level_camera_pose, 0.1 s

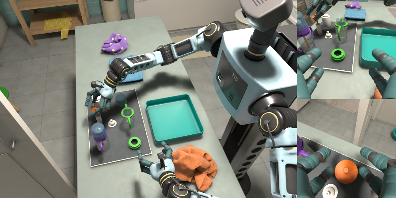R -260 808 629, -58 67 -46, -62 0 78, 47, tips 19 -33 131, 19 30 131, -19 29 131, -19 -30 131. L 1 787 401, -33 37 87, 93 0 36, 80, tips 19 48 131, 19 -48 131, -19 -48 131, -19 48 131. Base. Camera 937, -1 76 64, 100 2 0
R435702407442567454438500578047t500500500i500500500m500500500r500500500 L500697350467537587593500536080t500500500i500500500m500500500r500500500 B500500500

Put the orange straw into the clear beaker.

R435702407442567454438500578055t500497500i500506500m500507500r500494500 Lt500501500i500499500m500499500r500501500
